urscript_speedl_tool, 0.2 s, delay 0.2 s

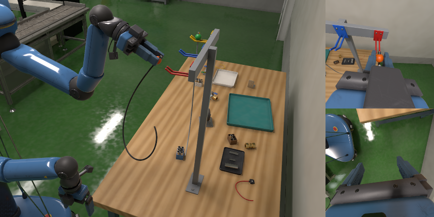R -295 952 667, 3 100 2, 94 -3 -34, 94. L -9 402 823, 81 42 -42, -46 0 -89, 23. Base. Camera 1087, 1 59 81, 100 -2 0

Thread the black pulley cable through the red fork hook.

speedl(in_tool([0.000, 0.000, 0.000, 0.00, 0.00, 0.00]), a=5) # right
rq_move(0) # right
speedl(in_tool([0.033, -0.008, 0.062, 0.00, -0.23, 0.01]), a=5) # left
rq_move(255) # left
set_base([0.000, 0.000, 0.00])
